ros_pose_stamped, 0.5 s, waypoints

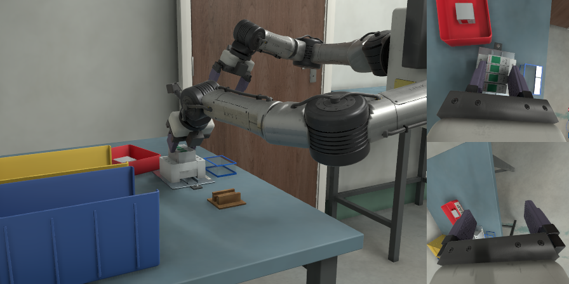R 444 -459 187, 37 -21 -91, -91 -29 -30, 94. L 621 -150 92, 19 -69 -70, -96 -27 0, 44. Base. Camera 742 925 360, -18 -95 -24, -98 18 -1
right_pose: {position: {x: 0.4439, y: -0.4590, z: 0.1873}, orientation: {x: -0.775, y: 0.594, z: -0.215, w: 0.032}}
right_gripper: {position: 0.0937}
left_pose: {position: {x: 0.6214, y: -0.1500, z: 0.0915}, orientation: {x: 0.733, y: -0.559, z: 0.309, w: 0.233}}
left_gripper: {position: 0.0436}
base: {forward: 0.0000, left: 0.0000, turn_left: 0.000}

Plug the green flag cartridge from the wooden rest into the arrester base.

right_pose: {position: {x: 0.4419, y: -0.4587, z: 0.1868}, orientation: {x: -0.775, y: 0.594, z: -0.214, w: 0.032}}
left_pose: {position: {x: 0.6201, y: -0.1499, z: 0.0847}, orientation: {x: 0.736, y: -0.559, z: 0.304, w: 0.231}}
left_gripper: {position: 0.0335}
base: {forward: 0.0000, left: -0.0001, turn_left: 0.000}
